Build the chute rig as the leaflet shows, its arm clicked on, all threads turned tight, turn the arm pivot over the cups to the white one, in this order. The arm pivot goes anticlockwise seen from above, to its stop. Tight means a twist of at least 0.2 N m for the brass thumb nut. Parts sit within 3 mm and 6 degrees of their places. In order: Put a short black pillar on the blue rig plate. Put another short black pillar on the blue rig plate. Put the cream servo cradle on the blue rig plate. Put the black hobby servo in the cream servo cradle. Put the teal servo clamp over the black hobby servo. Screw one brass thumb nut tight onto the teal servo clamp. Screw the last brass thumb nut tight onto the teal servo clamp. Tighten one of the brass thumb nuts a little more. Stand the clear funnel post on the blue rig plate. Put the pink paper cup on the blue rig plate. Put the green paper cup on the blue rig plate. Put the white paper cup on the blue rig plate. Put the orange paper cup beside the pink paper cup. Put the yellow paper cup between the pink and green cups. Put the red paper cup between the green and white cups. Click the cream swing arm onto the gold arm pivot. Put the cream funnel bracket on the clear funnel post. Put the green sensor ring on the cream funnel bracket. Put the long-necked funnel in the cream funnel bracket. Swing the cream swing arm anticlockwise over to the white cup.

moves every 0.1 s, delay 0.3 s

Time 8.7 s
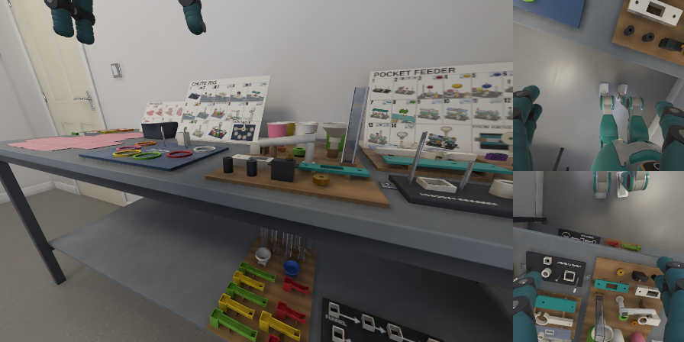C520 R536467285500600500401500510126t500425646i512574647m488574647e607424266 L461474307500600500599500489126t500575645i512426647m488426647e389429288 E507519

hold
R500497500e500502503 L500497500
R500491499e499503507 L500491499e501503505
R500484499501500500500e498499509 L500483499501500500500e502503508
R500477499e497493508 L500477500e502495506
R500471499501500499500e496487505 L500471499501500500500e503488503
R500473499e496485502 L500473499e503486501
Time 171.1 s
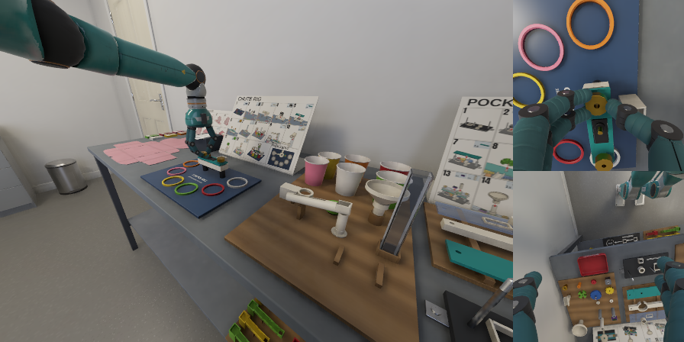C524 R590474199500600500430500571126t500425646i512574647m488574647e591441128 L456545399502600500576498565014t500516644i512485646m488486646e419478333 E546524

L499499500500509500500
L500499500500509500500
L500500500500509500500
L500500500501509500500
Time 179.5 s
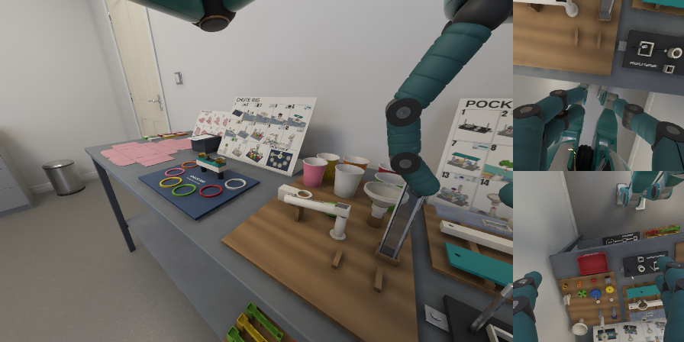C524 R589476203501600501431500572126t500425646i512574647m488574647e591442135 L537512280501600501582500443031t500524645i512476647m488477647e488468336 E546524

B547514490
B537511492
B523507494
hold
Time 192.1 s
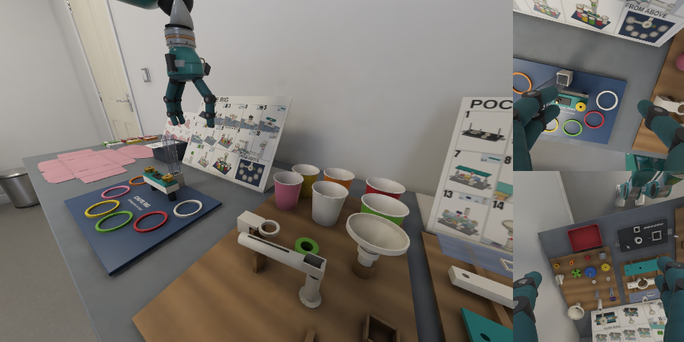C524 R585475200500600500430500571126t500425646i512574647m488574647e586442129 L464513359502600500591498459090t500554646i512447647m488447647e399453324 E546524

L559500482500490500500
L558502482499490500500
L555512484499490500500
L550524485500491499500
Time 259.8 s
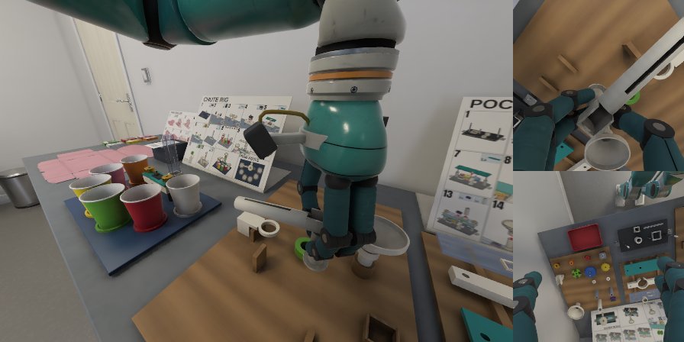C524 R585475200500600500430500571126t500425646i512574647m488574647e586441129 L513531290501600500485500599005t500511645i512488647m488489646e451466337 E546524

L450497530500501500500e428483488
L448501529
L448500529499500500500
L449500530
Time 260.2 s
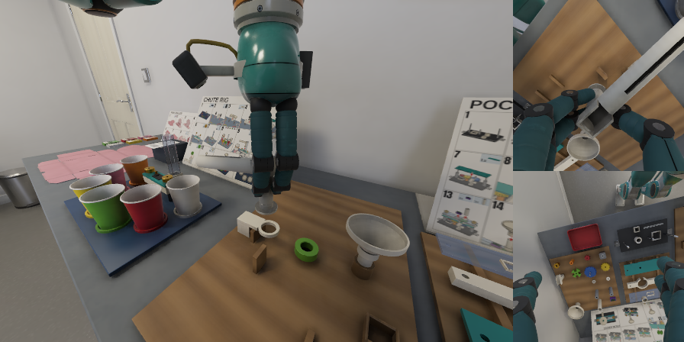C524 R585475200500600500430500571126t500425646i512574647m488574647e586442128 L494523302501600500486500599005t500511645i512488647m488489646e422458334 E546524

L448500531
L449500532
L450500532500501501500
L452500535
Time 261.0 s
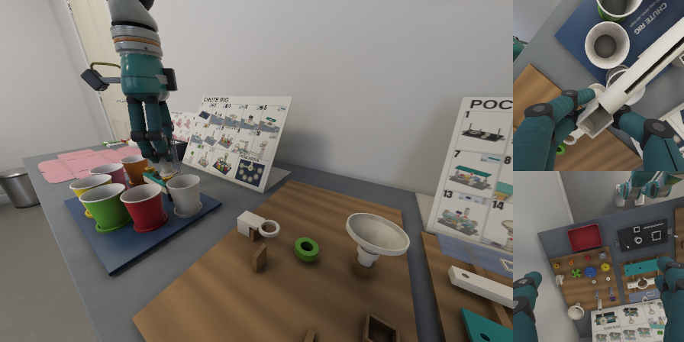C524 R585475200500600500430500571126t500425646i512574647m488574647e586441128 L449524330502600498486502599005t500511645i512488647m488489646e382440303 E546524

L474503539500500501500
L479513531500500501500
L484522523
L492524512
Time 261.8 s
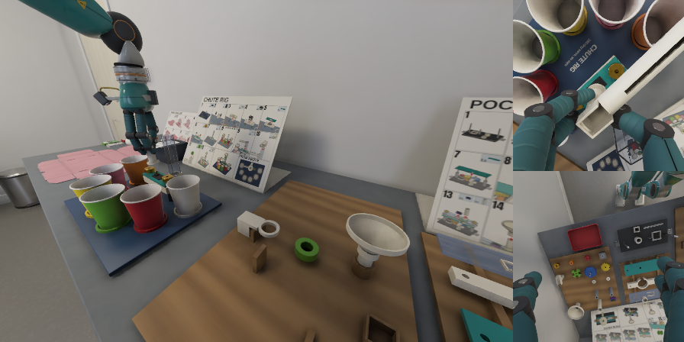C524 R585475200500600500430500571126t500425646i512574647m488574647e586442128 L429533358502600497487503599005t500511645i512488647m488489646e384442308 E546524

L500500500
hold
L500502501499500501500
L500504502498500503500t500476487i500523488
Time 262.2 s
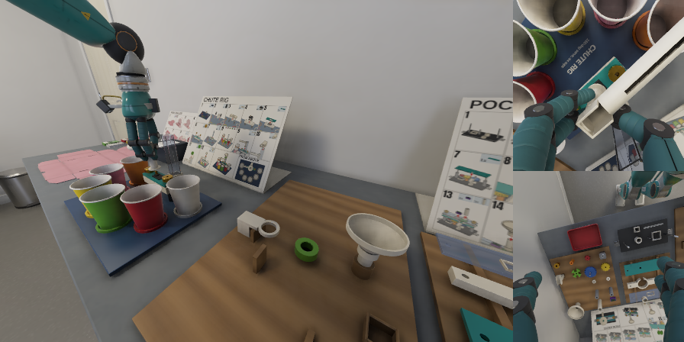C524 R585475200500600500430500571126t500425646i512574647m488574647e586442128 L429535358502600498487502599005t500511645i512488647m488489646e384443308 E546524

L501505502498500502500
L501505501
L500505500
L499506499
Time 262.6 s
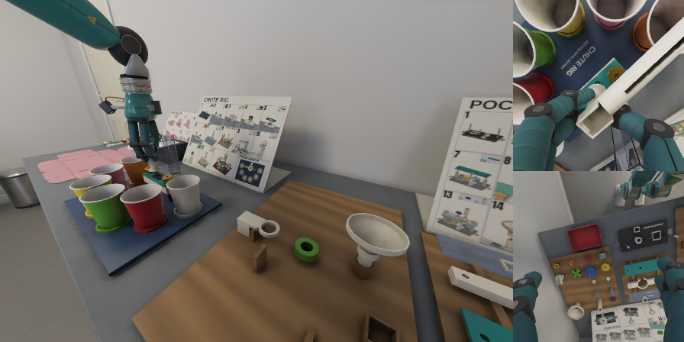C524 R585475200500600500430500571126t500425646i512574647m488574647e586442129 L429536358499600496487504599005t500511645i512488646m488489646e386444310 E546524

L500506500
L500504500
hold
hold
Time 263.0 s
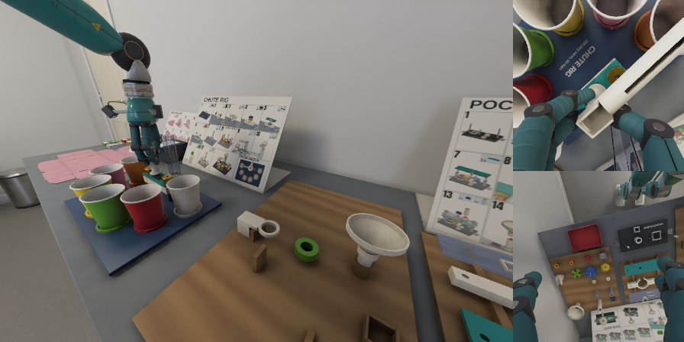C524 R585475200500600500430500571126t500425646i512574647m488574647e586442128 L429539358500600495487505599005t500511645i512488646m488489646e386445311 E546524

hold
L499503500
L499504500
L499505500
L499507500
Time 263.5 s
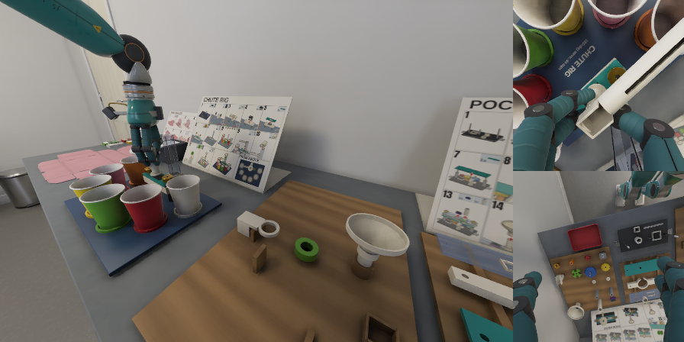C524 R585475200500600500430500571126t500425646i512574647m488574647e586442129 L429539358500600495487504599005t500511645i512488646m488489646e386445311 E546524

L499508500
L499509499
L499510499
L499511499t500475485i500521490
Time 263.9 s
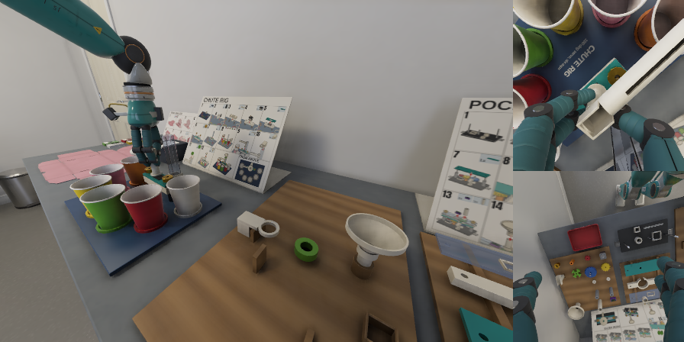C524 R585475200500600500430500571126t500425646i512574647m488574647e586442129 L429539359500600496487504599005t500511645i512489646m488489646e386445311 E546524

L500501501500500500500
L499500500
L499501500500500500500
hold
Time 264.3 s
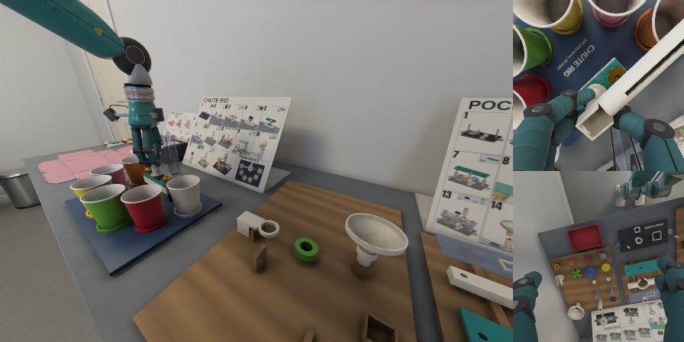C524 R585476200500600500430500571126t500425646i512574647m488574647e586442129 L429539359500600496487504599005t500510644i512488646m488489646e386445312 E546524

hold
hold
L499500499t500480489i500518492m500515493
Lt500492497i500507498m500506498
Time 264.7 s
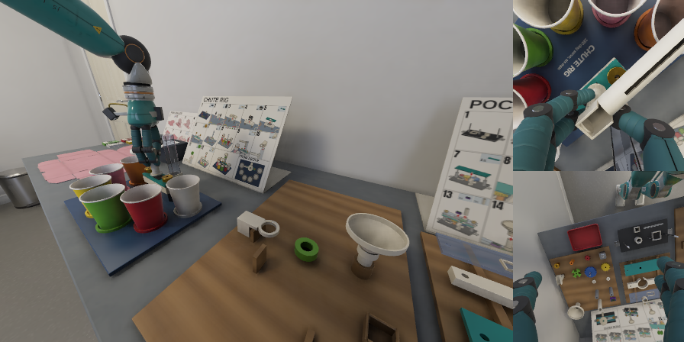C524 R585475200500600500430500571126t500425646i512574647m488574647e586441129 L429539359500600496487504599005t500511644i512488646m488489646e386445311 E546524

Lt500501500i500499500m500499500
Lt500502500i500498500m500498500
Lt500503500i500497500m500497500
Lt500503500i500496500m500496500
Lt500512500i500488500m500487500
Lt500519500i500480499m500478500
Li500485500m500481500
Lt500510500m500490500
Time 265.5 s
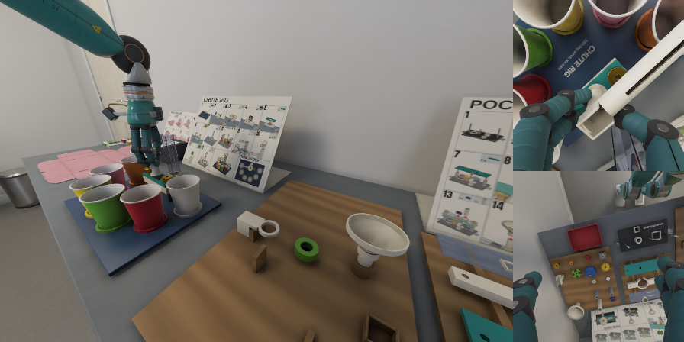C524 R585475200500600500430500571126t500425646i512574647m488574647e586442128 L429539358500600496486504599017t500517645i512482647m488483646e386445311 E546524

Lm500498500
L500498500
L500488500
L501476500
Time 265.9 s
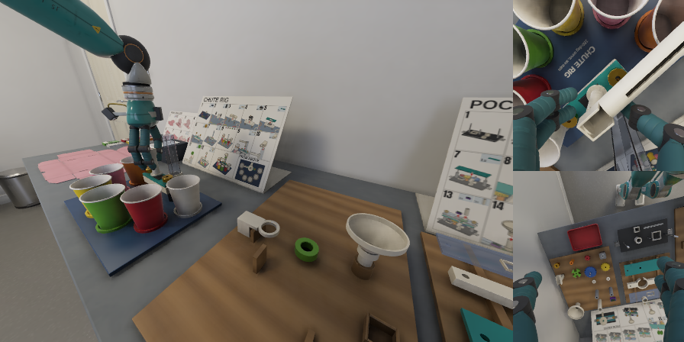C524 R585475200500600500430500571126t500425646i512574647m488574647e586442128 L429539358500600496487504599048t500533645i512468646m488467646e386445311 E546524

L502465499
L503458497499501501500
L509463486500504501500
L517474473500508500500
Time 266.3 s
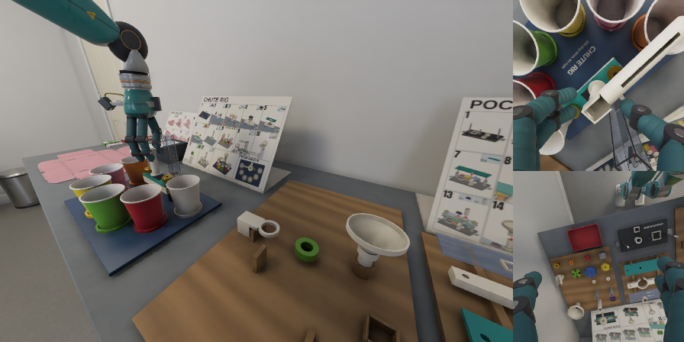C524 R585475200500600500430500571126t500425646i512574647m488574647e586442128 L429529358500600496487504599048t500533645i512468647m488467646e384442307 E546524

L525486464500511500500
L532495459500513500500
L540499461501515500500
L546500467501516499500
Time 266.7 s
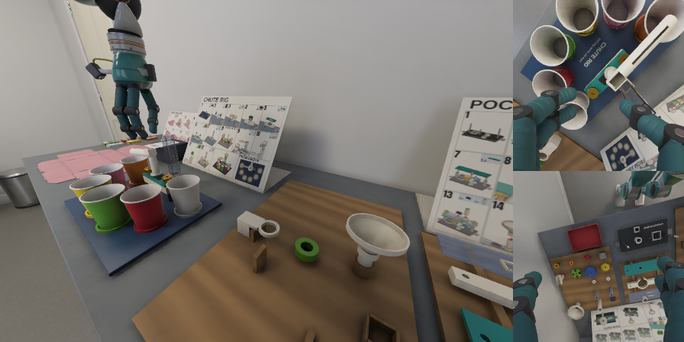C524 R585475199500600500430500571126t500425646i512574647m488574647e586442128 L436517347498600497498503600048t500533645i512468647m488467646e382438302 E546524

L551501474500517499500
L555501480500517499500
L556501482500516499500
L556501482500515499500e543524540
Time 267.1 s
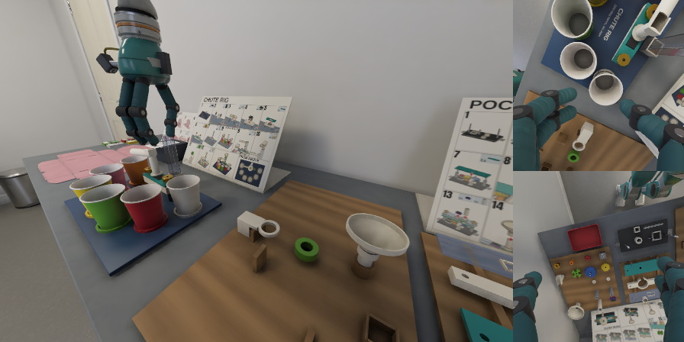C524 R585475200500600500430500571126t500425646i512574647m488574647e586442129 L455517332498600499522501598048t500533645i512468647m488467646e387442310 E546524

L555506482500515498500e549522535
L552514483500515498500e550521529
R500501500 L541530486500512499500
L528542491500508499500
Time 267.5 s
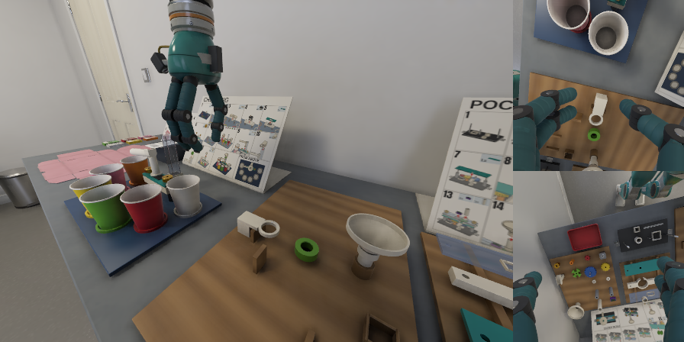C524 R585475200500600500430500571126t500425646i512574647m488574647e586442128 L480518324499600500545500589048t500533645i512468647m488467646e406453327 E546524

L513552494499505500500
L503549498500502499500
L499539500
L499527500
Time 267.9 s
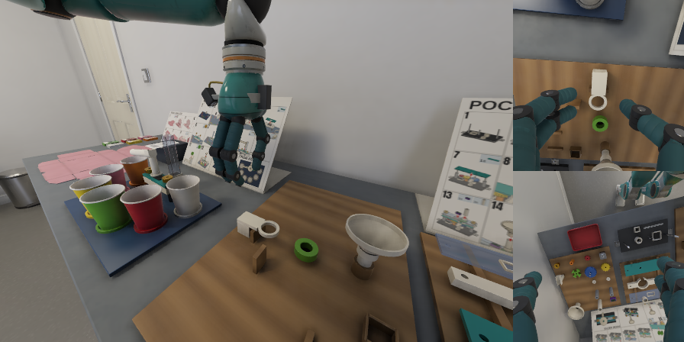C524 R585476200500600500430500571126t500425646i512574647m488574647e586442129 L493535320499600500557501582048t500533645i512468647m488467646e421465335 E546524

L499513500
L500504500
hold
hold
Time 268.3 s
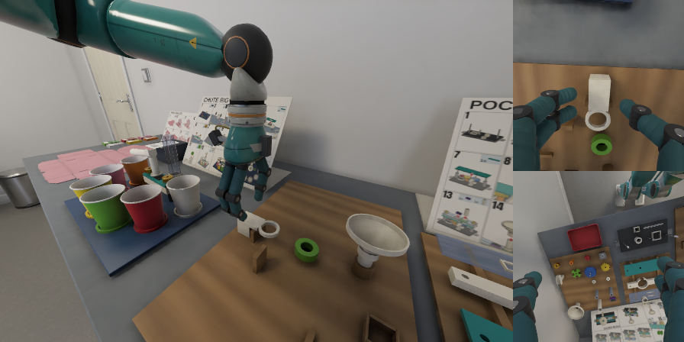C524 R585475200500600500430500571126t500425646i512574647m488574647e586442128 L493548320500600500557500582048t500533645i512468647m488467646e422471335 E546524

L500508500
L501516501
L501518501
L500516500
L500509500
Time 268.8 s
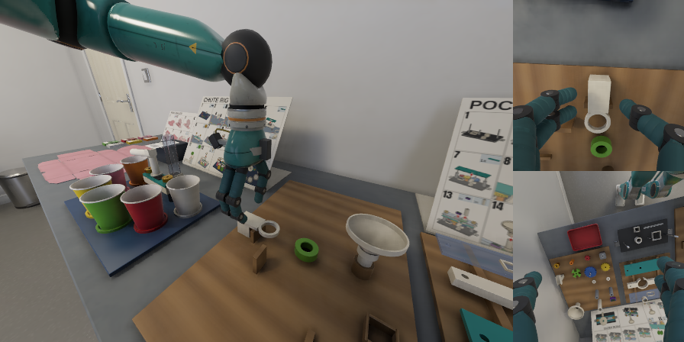C524 R585475200500600500430500571126t500425646i512574647m488574647e586442128 L493550320500600500557500582048t500533645i512468647m488467646e422473336 E546524

L500503500
hold
hold
Lt500497500i500504500m500504500
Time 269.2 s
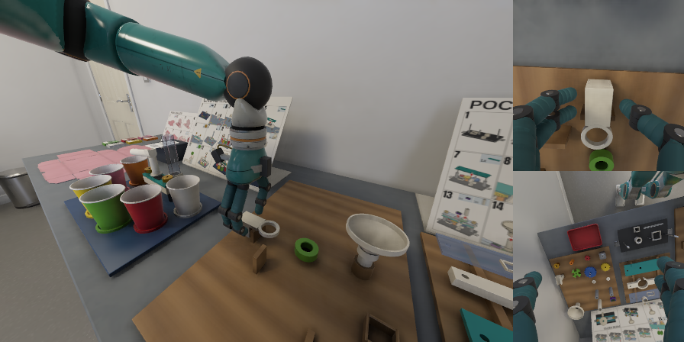C524 R585475200500600500430500571126t500425646i512574647m488574647e586442128 L494555320500600500557500582048t500533645i512468647m488467646e423475336 E546524

Lt500496500i500505500
Lm500504500
Lt500496500i500505500m500504500
Lt500496500i500505500m500504500
Lt500496500i500505500m500504500
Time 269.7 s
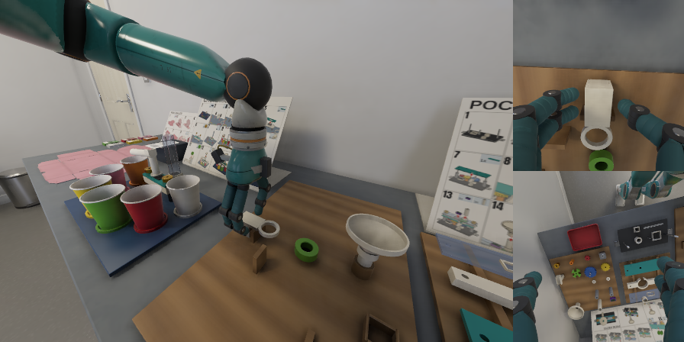C524 R585475200500600500430500571126t500425646i512574647m488574647e586442128 L493556320500600500557500582042t500530645i512472647m488471646e423476336 E546524

Lt500496500i500505500m500504500
Lt500496500i500505500m500504500
Lt500496500i500505500m500504500
Lt500496500i500505500m500504500
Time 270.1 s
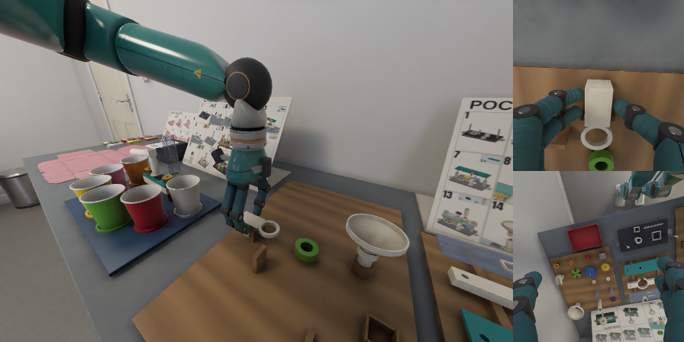C524 R585475200500600500430500571126t500425646i512574647m488574647e586442128 L493556320500600500557500582032t500525645i512477647m488475646e423476336 E546524

Lt500501500i500499500m500504500
L500500500m500504500
Lt500496499i500505499m500502500
Lt500487496i500511497m500507498
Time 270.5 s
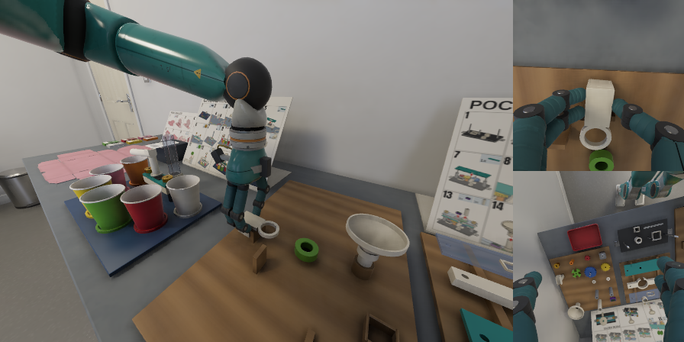C524 R585475200500600500430500571126t500425646i512574647m488574647e586442128 L493555320500600500557500582028t500523645i512479647m488478646e423475336 E546524

Lt500484495i500513496m500508497
Li500511496m500509497
Li500512496
hold
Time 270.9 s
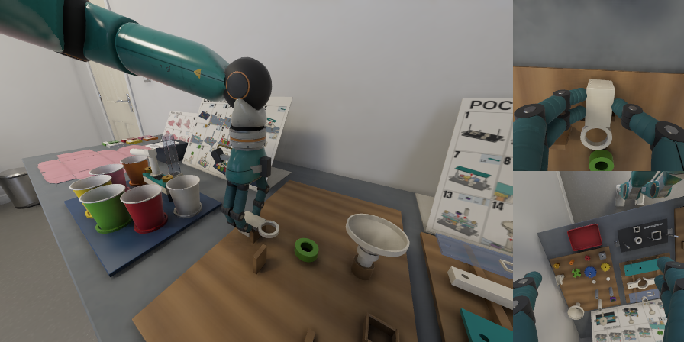C524 R585475200500600500430500571126t500425646i512574647m488574647e586442128 L493555320500600500557500582026t500522645i512480647m488479646e423475336 E546524

Lm500509497
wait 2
L500489500
L500476500e497484500
L500463501e495477499
L498454502500501500500e492475497
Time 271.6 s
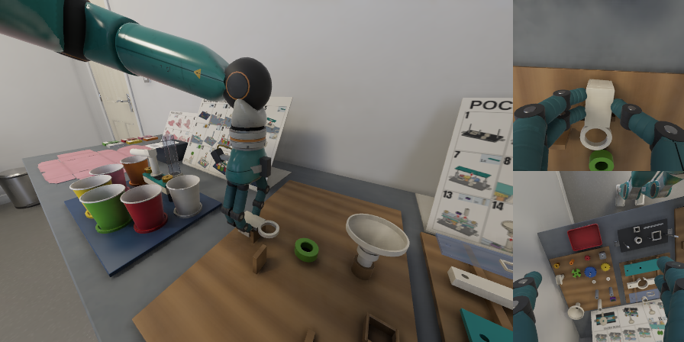C524 R585475200500600500430500571126t500425646i512574647m488574647e586442128 L493554320500600500557500582025t500522645i512480647m488479646e423475336 E546524

L492448507500506500500e485472494
L484449513500513500500t500485495i500513496m500511497e477471490
L474460521500521501500t500483494i500515495m500512496
L465472528500527501500t500481492i500516494m500513495
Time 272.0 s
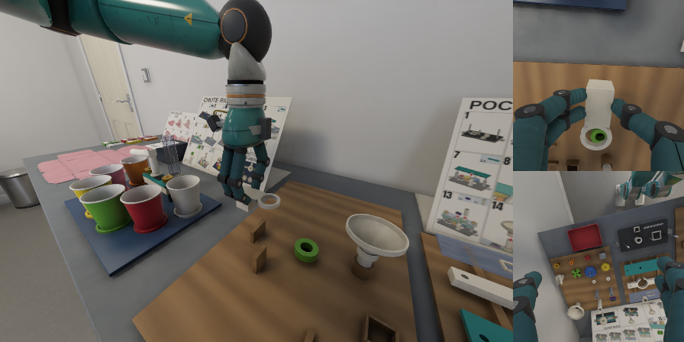C524 R585476200500600500430500571126t500425646i512574647m488574647e586442128 L492534321501600500560499580025t500522645i512480647m488479646e418463334 E546524

L462483530500530501500
L462488530500531501500t500481493
L462489530500531501500
L461489530500530501500
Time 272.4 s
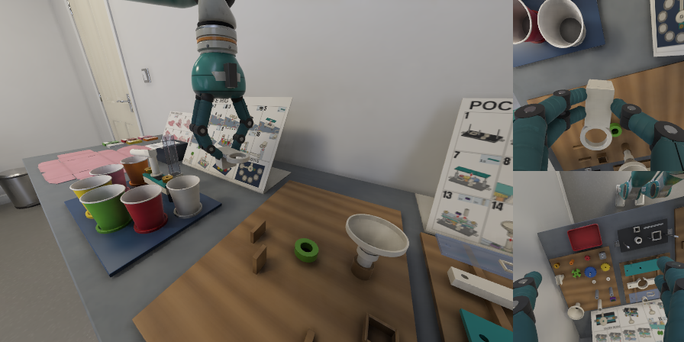C524 R585476200500600500430500571126t500425646i512574647m488574647e586442128 L478521332501600500586499552025t500522645i512480647m488479646e403453326 E546524

L461489530500530501500
L462489530500531501500
L462489530501531501500
L462490529501530501500
